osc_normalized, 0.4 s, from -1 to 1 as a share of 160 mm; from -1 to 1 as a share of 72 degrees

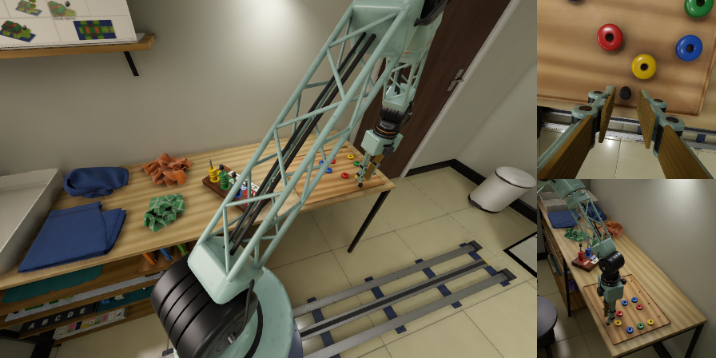R -705 -390 71, 0 0 -100, -100 1 0, 34. Base. Head -108 44. Camera -45 132 727, -22 -69 -69, -95 31 0

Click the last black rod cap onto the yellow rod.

[0.010, 0.009, -0.193, 0.000, 0.000, 0.000, 0.62, 0.000, 0.000, 0.000, 0.000, 0.000]
